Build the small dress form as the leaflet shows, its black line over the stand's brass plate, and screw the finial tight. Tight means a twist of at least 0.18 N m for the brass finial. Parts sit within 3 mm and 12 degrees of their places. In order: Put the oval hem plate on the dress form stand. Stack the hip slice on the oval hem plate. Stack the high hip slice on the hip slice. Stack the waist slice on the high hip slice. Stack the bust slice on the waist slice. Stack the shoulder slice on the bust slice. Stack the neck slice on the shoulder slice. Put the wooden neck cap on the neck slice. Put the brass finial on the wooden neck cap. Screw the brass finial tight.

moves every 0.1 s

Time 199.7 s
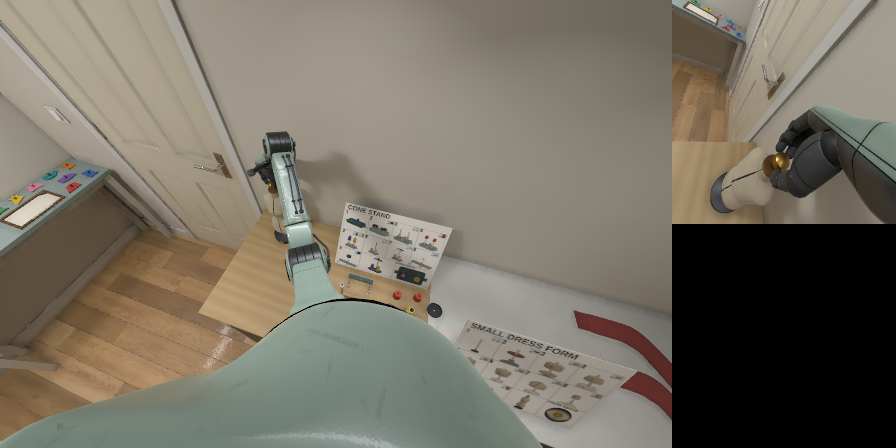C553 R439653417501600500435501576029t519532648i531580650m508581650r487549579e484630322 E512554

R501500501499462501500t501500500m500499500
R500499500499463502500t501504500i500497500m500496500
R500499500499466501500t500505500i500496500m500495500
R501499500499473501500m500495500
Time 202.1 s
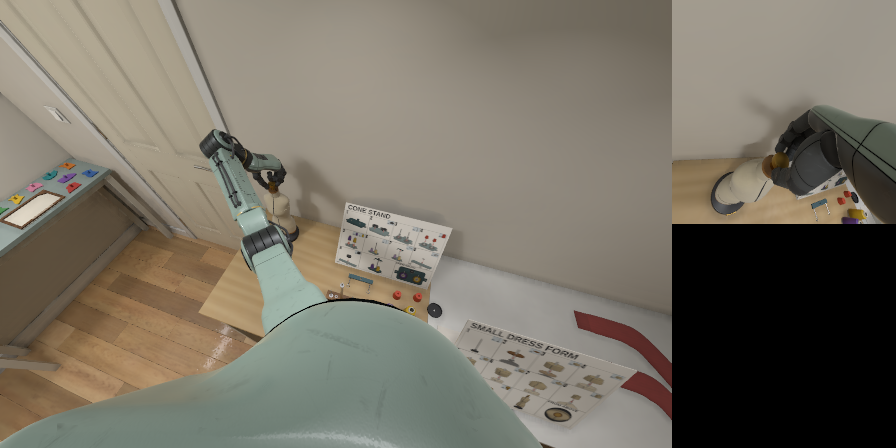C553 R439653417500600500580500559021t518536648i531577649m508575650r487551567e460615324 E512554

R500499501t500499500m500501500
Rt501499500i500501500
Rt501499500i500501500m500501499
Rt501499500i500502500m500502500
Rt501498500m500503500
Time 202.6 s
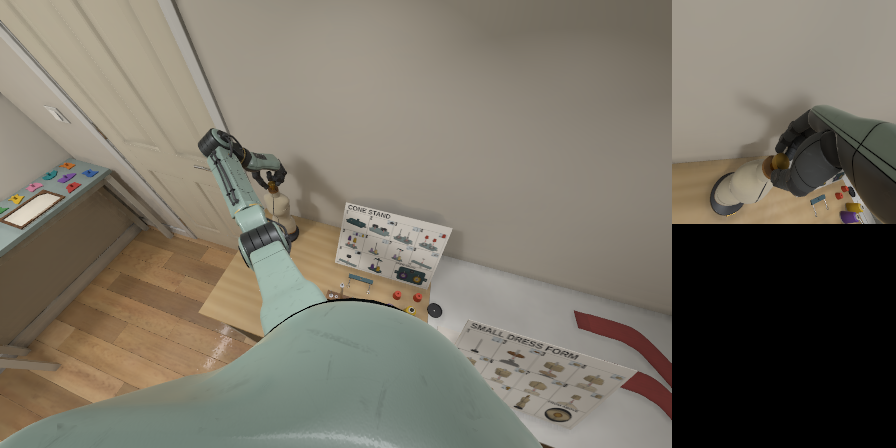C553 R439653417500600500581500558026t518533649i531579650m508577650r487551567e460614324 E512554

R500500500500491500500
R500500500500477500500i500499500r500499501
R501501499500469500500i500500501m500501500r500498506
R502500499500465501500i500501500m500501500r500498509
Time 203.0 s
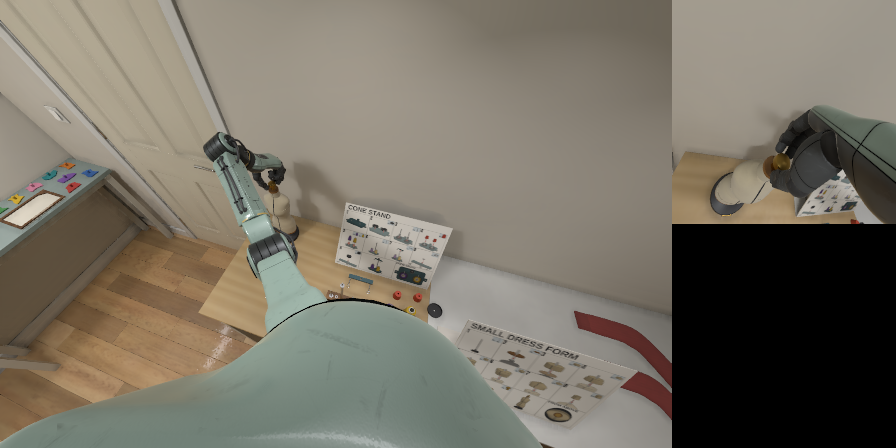C553 R439653417500600500561500579028t519532649i531579650m508580650r487550569e464623320 E512554

R501500499500463501500r500498509
R501500500500462500500i500501500r500499506
R500500500500462500500r500500504
R501500500500462501500r500500502
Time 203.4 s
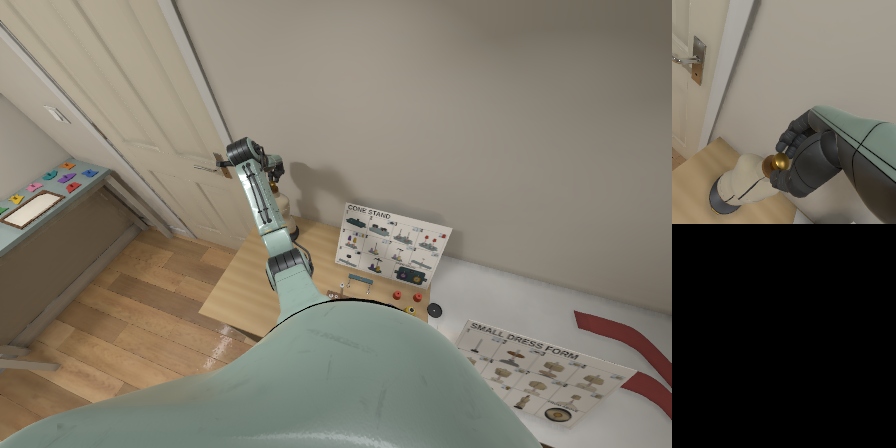C553 R439653417501600500515500599030t519532649i531580650m508580650r487548578e474632316 E512554

R501500500500462501500
R501500500500462501500
R501500501499462501500
R501500501499462501500
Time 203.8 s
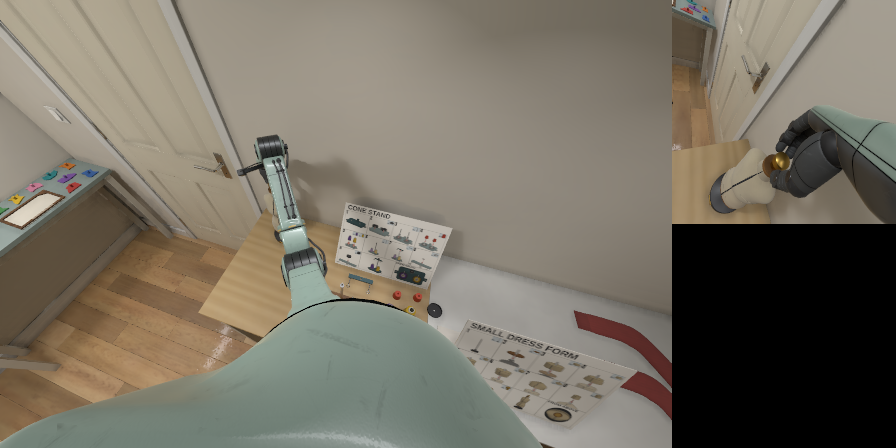C553 R439653417501600500452501588030t519532649i531581650m508580650r487548579e482632319 E512554

R500500501499462502500
R500499500499462502500
R501499500499462501500t500503500i500497500m500497500
R501499500499464501500t500505500i500495500m500495500
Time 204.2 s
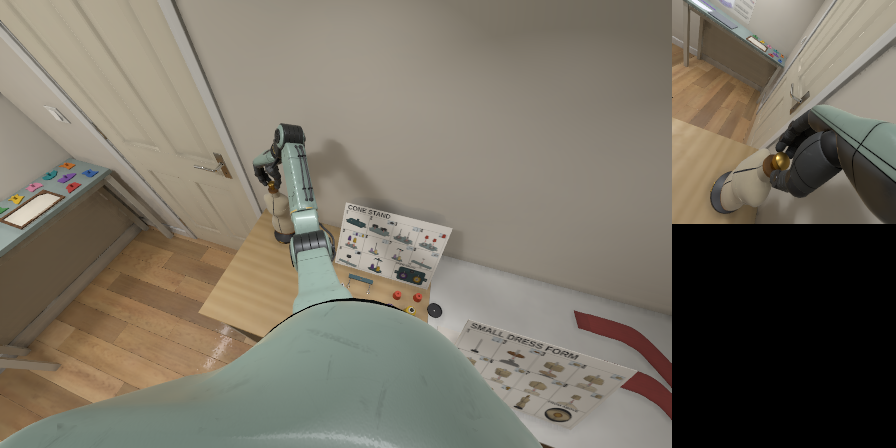C553 R439654417501600500411501547029t519532649i531580650m508580650r487548579e486623328 E512554

R500499500499469501500i500495500m500495500
R500500500500481501500t500501500i500499500m500500499
R500500500500495500500t501505499i499497499m500499499r500500499
R501499499499513500500t501509497i499496498m500498498r500500496
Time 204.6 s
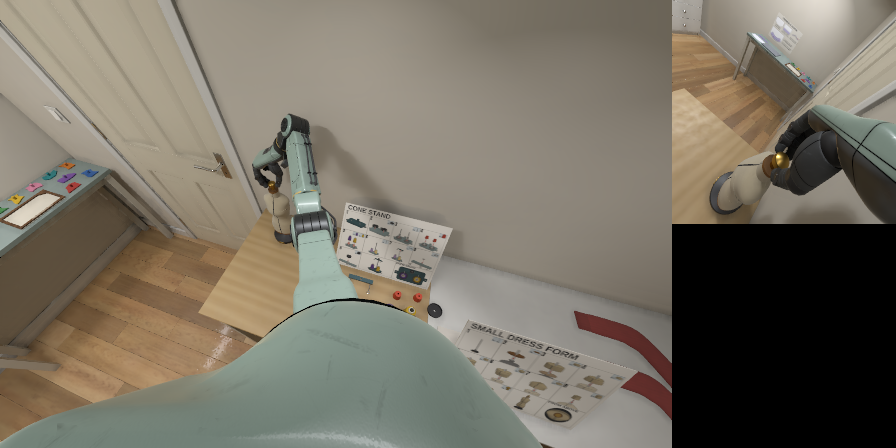C553 R439653417500600500402500519024t519535649i531578650m508577649r487548579e487615334 E512554

R500500499499526500500m500497499
R500500499500533500500t501506498r500500496
R499500499500536500500t501507499r500500497
R499500500500538500500t502508498i499495499m500497499r500500497
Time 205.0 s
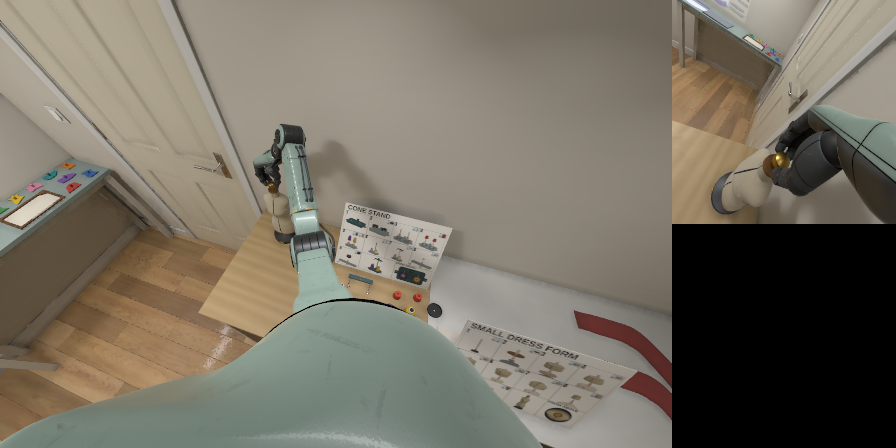C553 R439654417500600499421500561022t519536648i531577650m508577649r487548574e486627325 E512554

R499500500500538499500t502509498r500501497
R499500500501538499500t502510498i499494499m500496499r500501497
R499500500501538499500r500501497
R499500500500539499500r500501497
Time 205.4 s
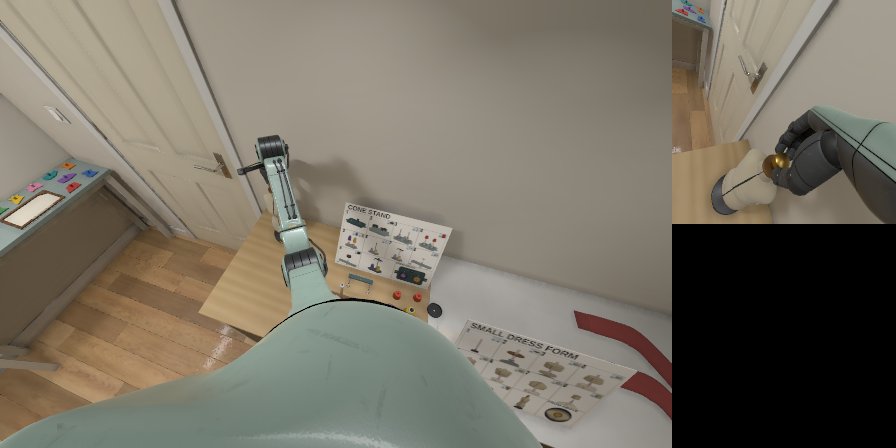C553 R439653417499600500461500592021t518536648i530577650m508576649r487549571e480633317 E512554

R499500500500539499500
R499500501500538499500
R499500501500538499500r500502499
R499500501500538499500
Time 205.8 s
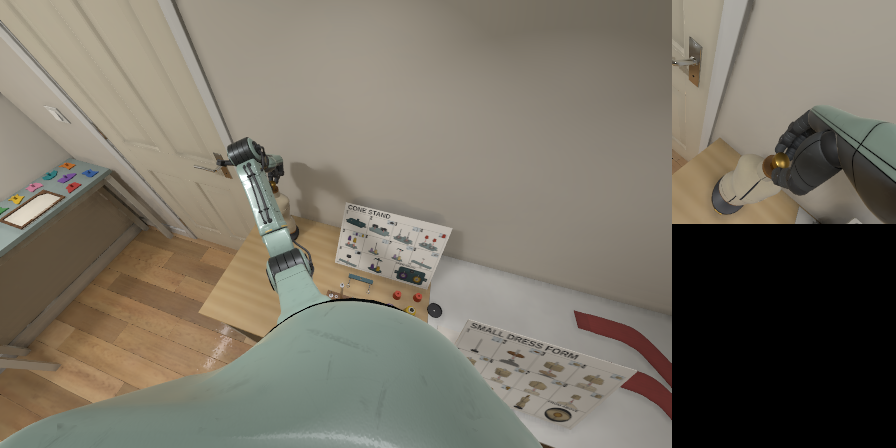C553 R439653417499600500518501598021t518536648i530576650m508576649r487550569e472630316 E512554

R499500501500538499500
R499500501500537499500
R499500501499535499500t504511497
R500500501499529499500t502506498i500497499m500498499
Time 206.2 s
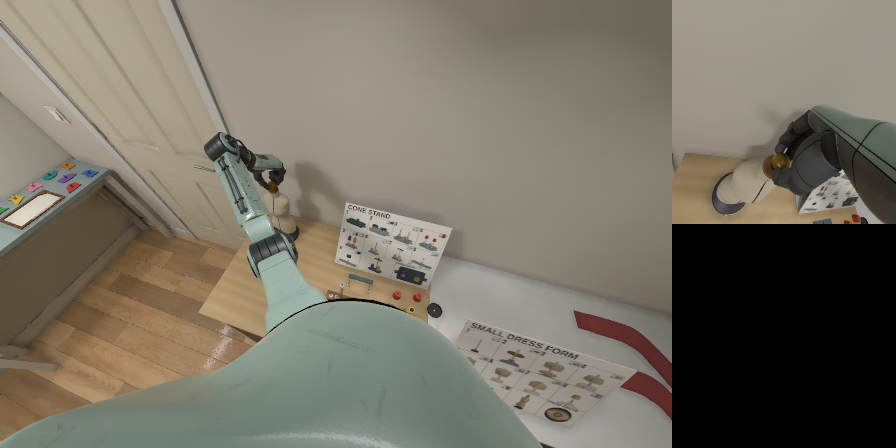C553 R439653417499600500573501569021t518536648i530576650m508576649r487552568e462619322 E512554

R500500501500516499500t501501500i500499500m500499500
R500499501500500499500t500499500i500501500m500501500
R500499500499483499500
R500500500499471500500t501500500i500502500m500501500
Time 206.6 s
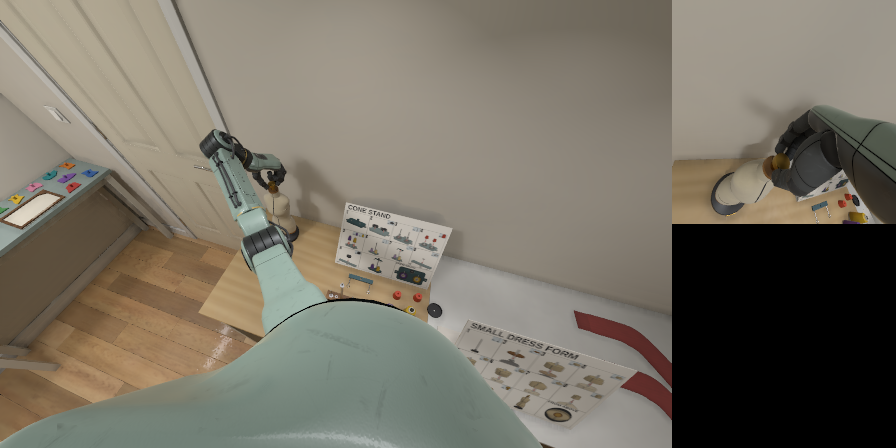C553 R439653417500600500578500563024t517534649i531577650m508577649r487552568e462618322 E512554

R501501500500466500500t500499500i500502500m500501500
R501501499500463500500t500498500i500503500m500503500
R501500499500462500500t500498500
R501500500500462501500r500500501
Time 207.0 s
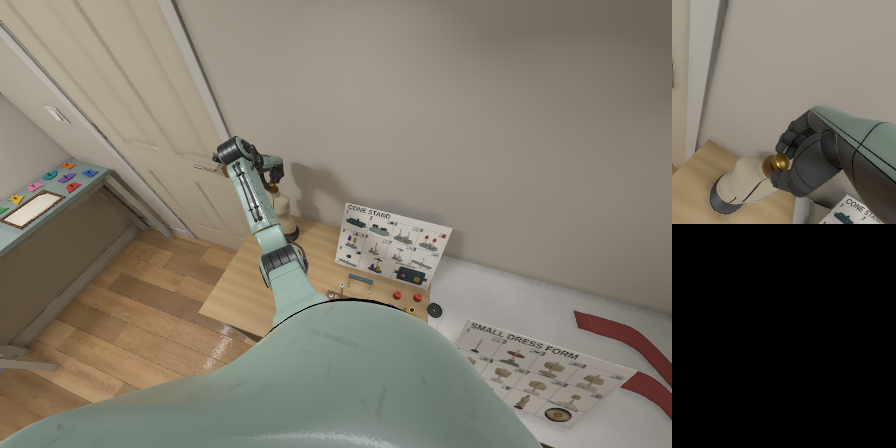C553 R439653417501600500528500596028t518532649i530580650m508580649r487552568e470630317 E512554

R501501500500462501500t501499500r500498505
R501501500500462501500t501500500r500497508
R500500500500461501500t501500500r500497508
R500499501500461501500t501500500m500500501r500499506
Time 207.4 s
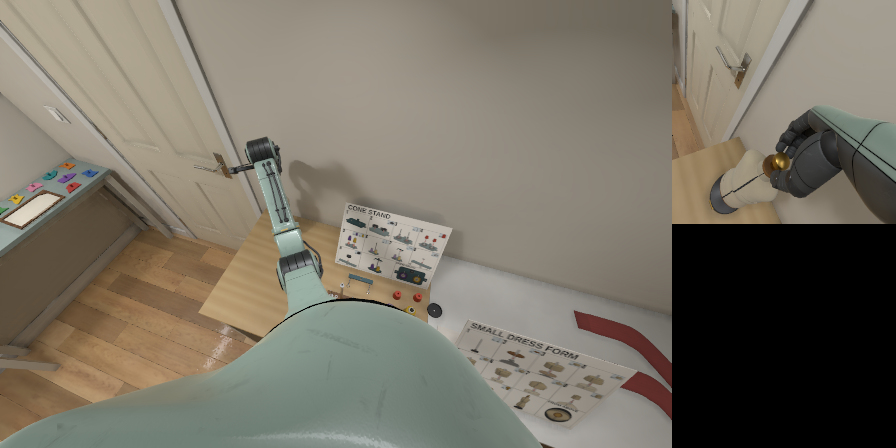C553 R439654417501600500471500596030t519531649i530580650m508580649r487549575e479633317 E512554

R501500501499462501500r500499504
R501500501499462501500
R501500500499462501500
R501500500499462501500t500501500i500499500m500498500r500500501
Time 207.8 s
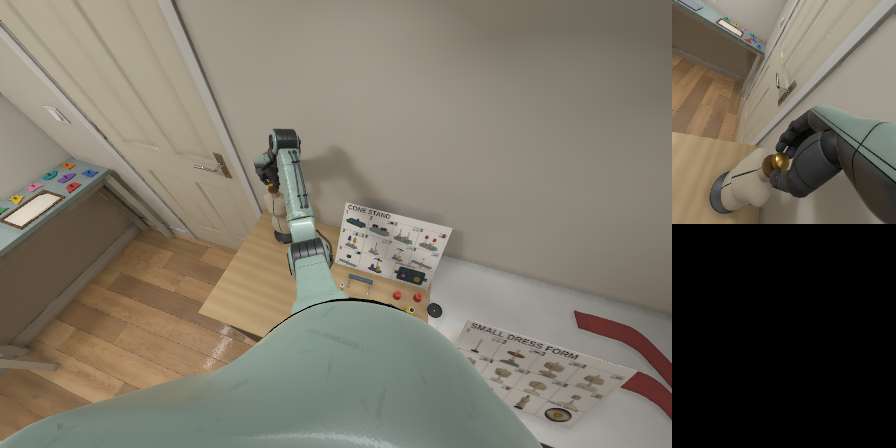C553 R439654417501600500423501564030t519531649i530580650m508580650r487548579e485627324 E512554

R500499500499463501500t500505500i500495500m500494500
R500499500499466501500
R501499500499475501500t500505500i500496500
Rt500502499i500499499m500499499
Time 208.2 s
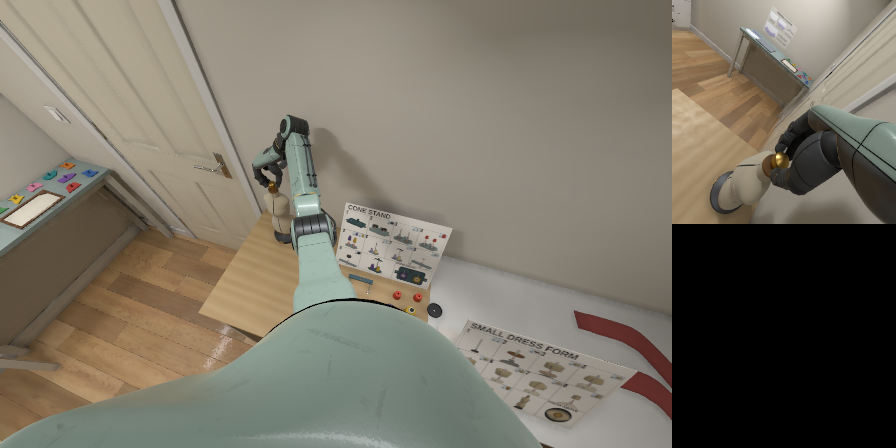C553 R439654417500600500402500520023t520535649i531578650m508576651r487548580e487615334 E512554

R501500499499506500500t500506498i499497499m500497498r500501497
R500500499500521500500t501510497i499495498m500496497r500500496
R500499499500531500500m499495498
R500499499500535500500t502510498i499494499m499494498r500500497
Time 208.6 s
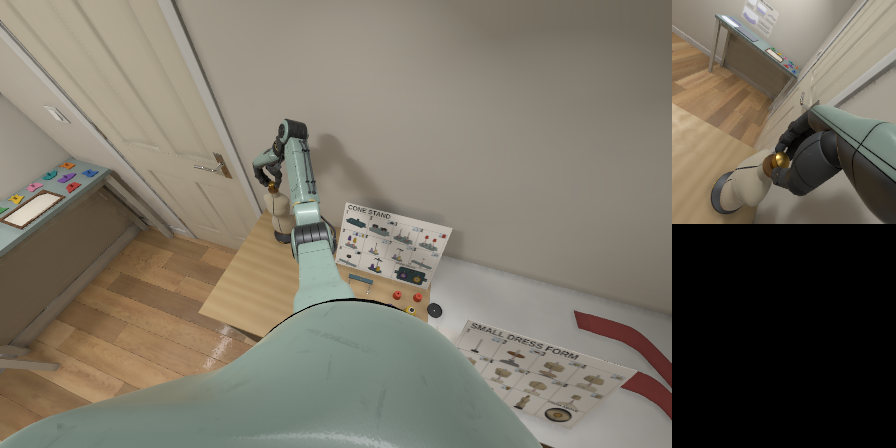C553 R439654417500600500410500545021t519536648i531577650m508576650r487548576e487622329 E512554

R499500499500537500500r500500497
R499500499500538500500r500500497
R499500499500539499500r500500497
R499500500500538499500r500501497
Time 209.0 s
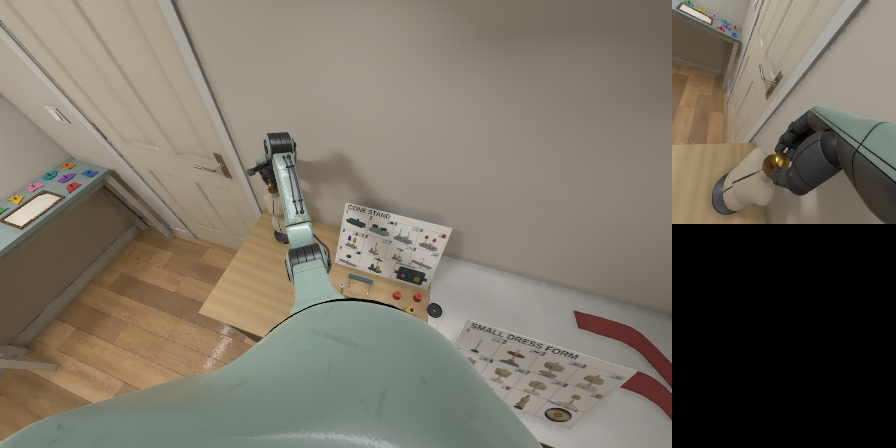C553 R439654417499600499449500586021t519536648i530577650m508575650r487548573e483632319 E512554

R499500500501538499500
R499500500501539499500r500501497
R499500500500538499500
R499500500500538499500
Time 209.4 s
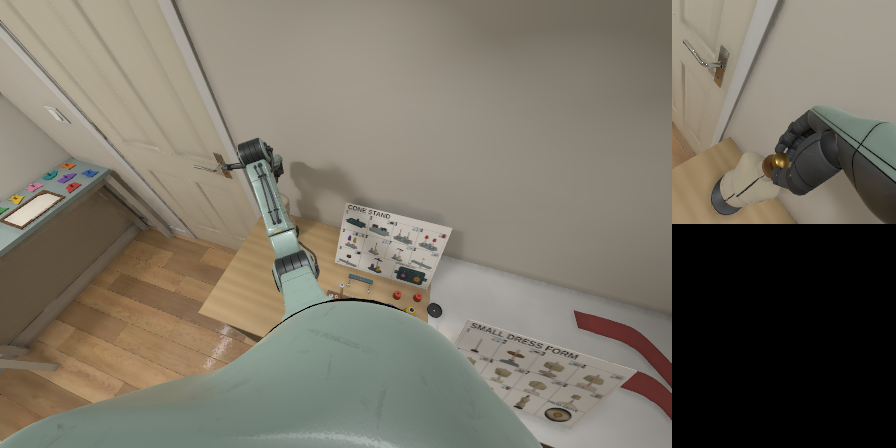C553 R439654417499600500498500600021t519536648i530577650m508575649r487550570e475632316 E512554

R499500501500538499500m500496499r500501498
R499500501499539499500
R499500501499538499500
R499500501500536498500
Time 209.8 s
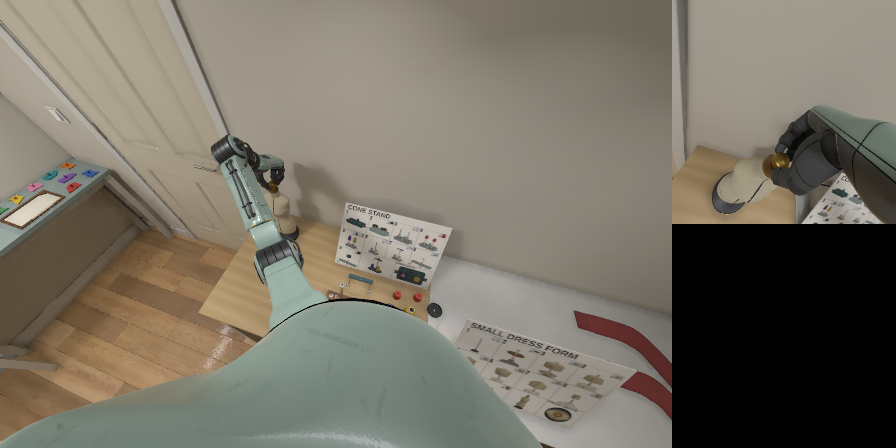C553 R439654417499600500559501581021t519535649i530576650m508575650r487551567e465624320 E512554

R499500501500533498500t502508498i500496499m500497499r500501500
R499499501500521499500t501503499i500499499m500499499
Rt501500500i500501500m500501500r500499500
R500499501499501500500t501500500r500499500
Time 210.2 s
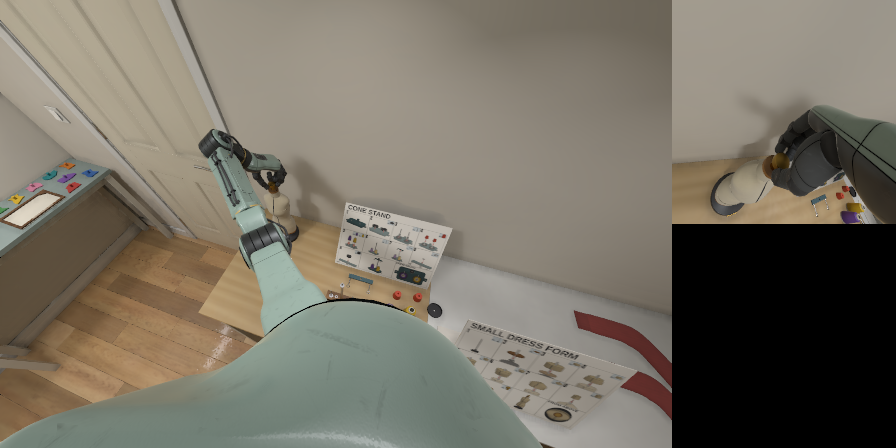C553 R439653417500600501581500558023t518534648i531577650m508576650r487551567e460615324 E512554

Rt501500500i500502500m500501500
Rt501499500m500501500
Rt501498500i500503500m500503500
Rt501497500i500503500m500503500
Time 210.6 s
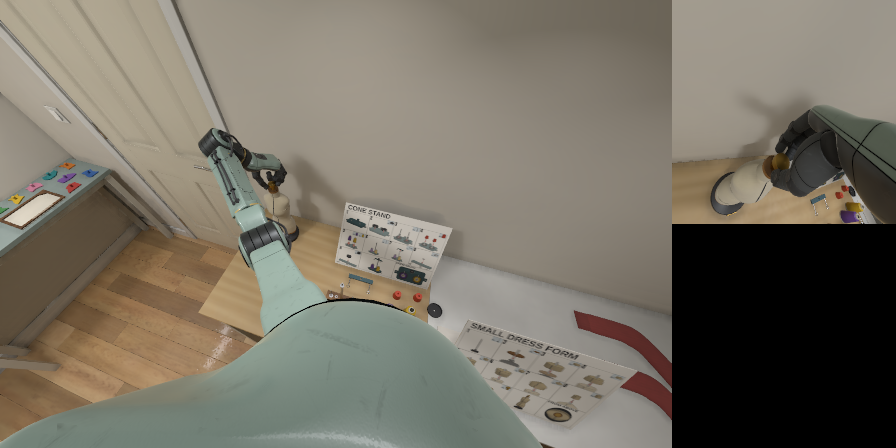C553 R439653417500600500581500558026t519533649i531579650m508577650r487550567e460614324 E512554

R500500500500499500500
R500500499500488500500t500499500m500502500r500499505
R500501499500475500500t500501500r500499506
R501501499500468500500r500500508
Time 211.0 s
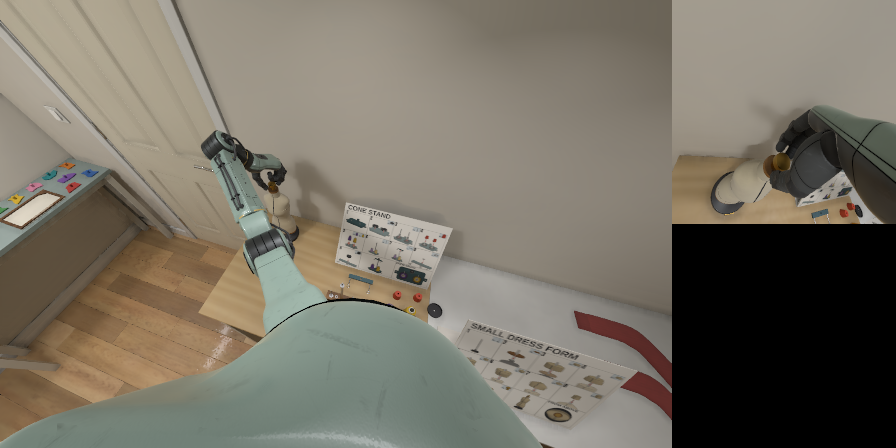C553 R439654417500600500569500572031t519531649i531581650m508580650r487549571e463620321 E512554

R501500500500464500500r500499507
R501500500500462501500r500499506
R501500500500462501500
R501500500500462501500
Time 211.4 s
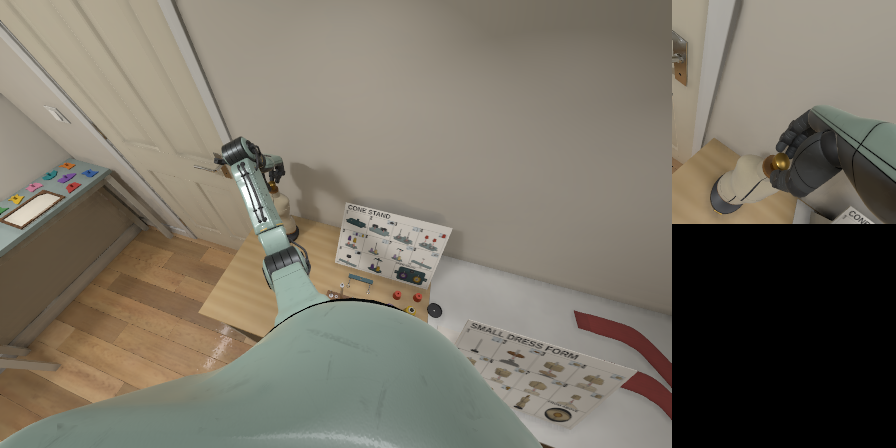C553 R439654417500600499520500598030t519532649i531581650m508581650r487548579e472630316 E512554

R501500500500462501500
R501500500500462501500
R501500500500462501500
R501500500500462501500
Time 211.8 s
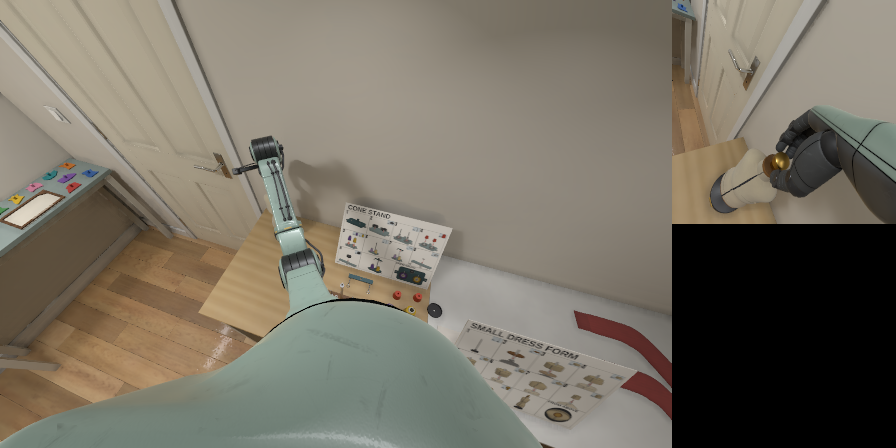C553 R439654417501600500462501593030t519532649i531581650m508581650r487548579e480633318 E512554

R500500500500462501500
R500500500499462501500
R501499501499462501500
R501500501499463501500t500504500i500497500m501496500
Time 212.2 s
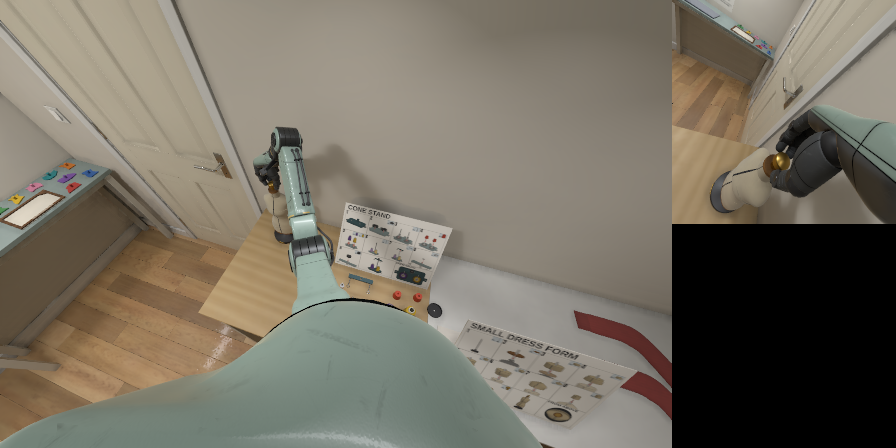C553 R439654417501600501417501556030t519532649i531581650m508581650r487548579e486626326 E512554

R501500500499465501500t500505500i500495500m501495500
R500499500499470501500t500505500m500495500
R500499500499484501500t500501500i500500499m500499500
R500499499499499501500t501505499i500498499m500498499r500500499
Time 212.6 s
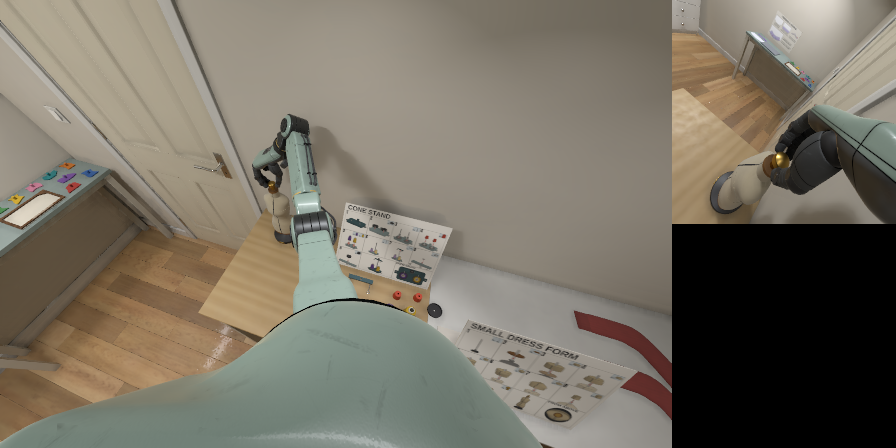C553 R439654417500600500402500518023t519535649i531578650m508577650r487548579e487615334 E512554

R500499499499516500500t501509497i499496499m500497498r500500496
R500500499500528500500t501510497
R500500499500534500500m499496498r500500496
R499500499500537500500t501509498i499496499r500500497
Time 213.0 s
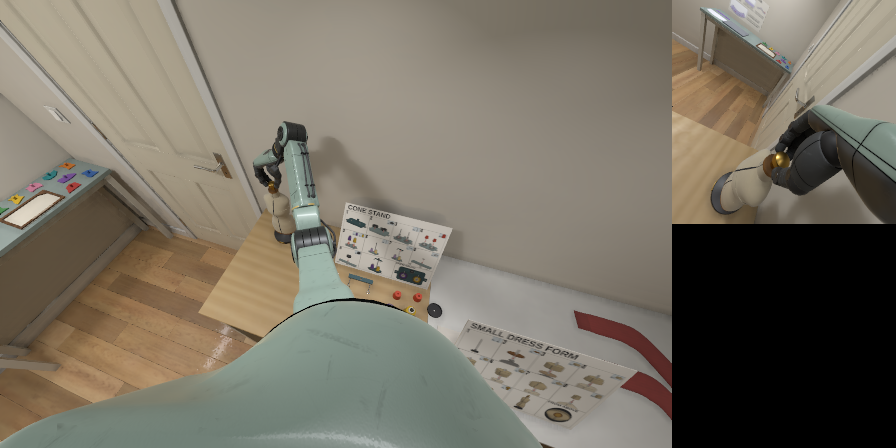C553 R439654417500600499414500552021t519536648i530578650m508577649r487548575e486624327 E512554

R499500500500538500500t502510498i499495499m500494499r500500497
R499500500500538499500m500495499r500501497
R499500500500538499500i500495499r500501497
R499500500500539499500
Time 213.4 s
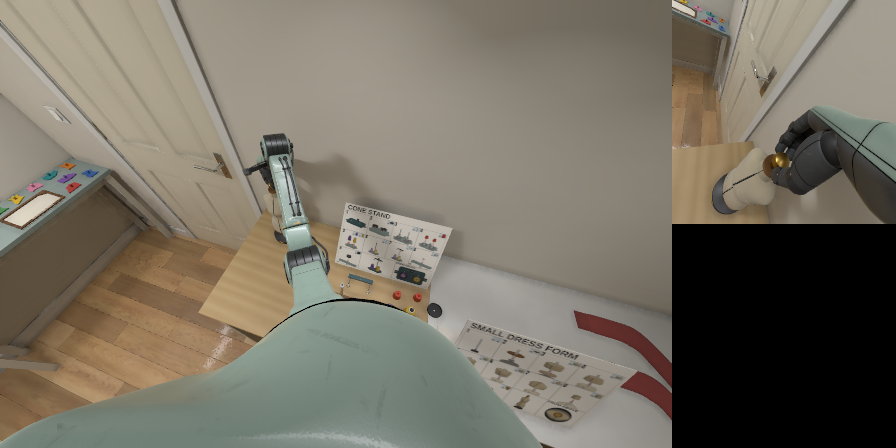C553 R439654417499600499450500587021t519536649i530577650m508576650r487549572e482632319 E512554

R499500500500539499500r500501497
R499500500501538499500
R499500501500538499500
R499500501500539499500t502511497r500502498
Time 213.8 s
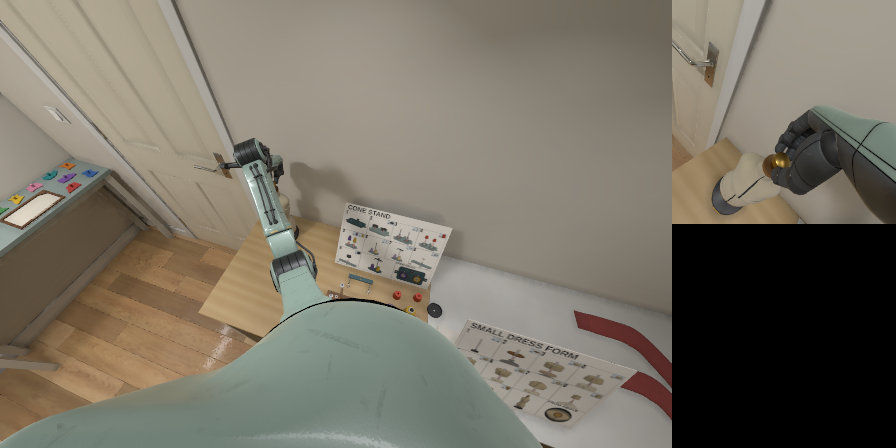C553 R439654417498600500514501599021t519536649i531577650m508576650r487550569e474632316 E512554

R499500501500538498500
R499500501500538498500
R499500501500537499500
R499500501500535499500
